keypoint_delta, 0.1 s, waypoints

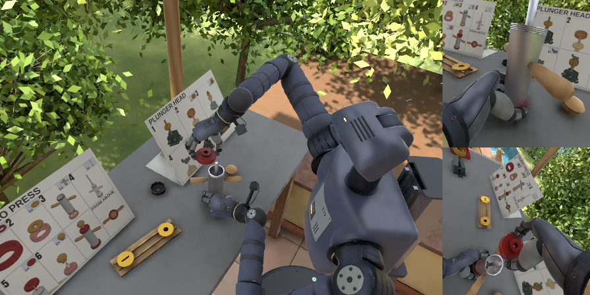R -28 778 760, -1 100 0, -98 -1 -19, 58, tips 15 6 124, 24 80 125, 6 79 125, -10 42 56, -22 42 51. L 19 1019 774, -13 64 76, 98 21 0, 64, tips 18 -15 124, 21 -98 125, 1 -90 130, -10 -40 65, -22 -39 59. Base. Camera 1858, 2 70 71, 100 -3 0

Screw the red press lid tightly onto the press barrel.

R527514509488500498517502502t501524497i499488498m500487497r500500500l501500500 L499501500489497500515503500t500487499m500515499r500500502l500500500 B501500500
